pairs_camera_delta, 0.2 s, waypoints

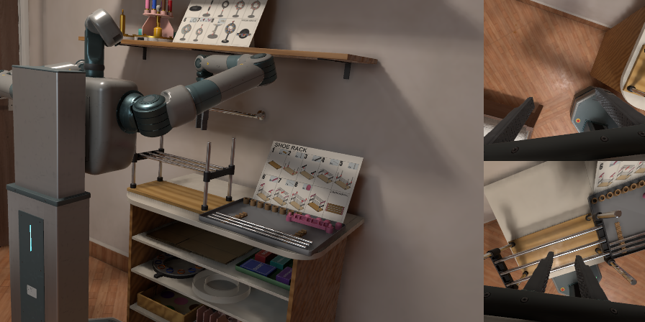R -171 -146 1845, -9 97 23, 49 24 -84, 44. L -730 -166 2013, -8 97 22, 99 11 -11, 128. Base. Camera 602, 8 -97 -22

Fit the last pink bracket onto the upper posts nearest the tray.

R: position x=+63 y=+15 z=-29 rotation rx=-1.3 ry=+7.3 rz=+1.2 | L: position x=+0 y=+0 z=+0 rotation rx=+0.1 ry=+0.2 rz=+0.1 | base forward=+0 left=+0 turn_left=+0.0
